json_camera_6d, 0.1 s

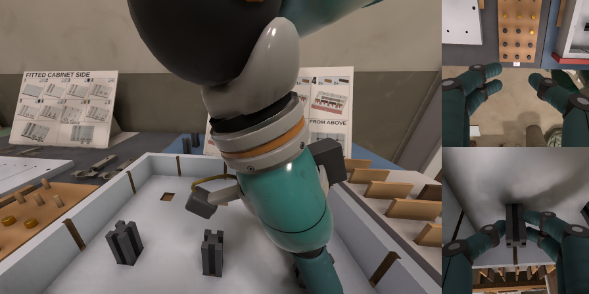R 97 122 159, 44 82 36, 5 -42 90, 15, tips 0 -16 144, 12 17 146, -12 16 146. L -348 -66 67, 1 92 40, 99 4 -11, 31, tips 0 25 146, 12 -24 147, -12 -23 147. Base. Head -15 23. Camera 200, 0 -92 -40
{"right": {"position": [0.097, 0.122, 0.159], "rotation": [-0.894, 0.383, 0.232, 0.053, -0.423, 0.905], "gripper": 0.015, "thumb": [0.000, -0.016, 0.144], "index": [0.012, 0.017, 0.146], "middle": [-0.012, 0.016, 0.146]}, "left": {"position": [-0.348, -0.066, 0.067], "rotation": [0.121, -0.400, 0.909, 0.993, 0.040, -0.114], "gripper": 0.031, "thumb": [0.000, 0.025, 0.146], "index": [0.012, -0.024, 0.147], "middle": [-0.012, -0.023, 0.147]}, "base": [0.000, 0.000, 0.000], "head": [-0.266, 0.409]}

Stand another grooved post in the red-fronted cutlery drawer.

{"right": {"position": [0.097, 0.125, 0.161], "rotation": [-0.894, 0.383, 0.231, 0.053, -0.423, 0.905], "gripper": 0.001, "thumb": [0.000, 0.005, 0.135], "index": [0.012, 0.000, 0.139], "middle": [-0.012, -0.002, 0.139]}, "left": {"position": [-0.348, -0.066, 0.067], "rotation": [0.121, -0.400, 0.909, 0.993, 0.040, -0.114], "gripper": 0.031, "thumb": [0.000, 0.024, 0.145], "index": [0.012, -0.024, 0.147], "middle": [-0.012, -0.024, 0.147]}, "base": [0.000, 0.000, 0.000], "head": [-0.266, 0.409]}
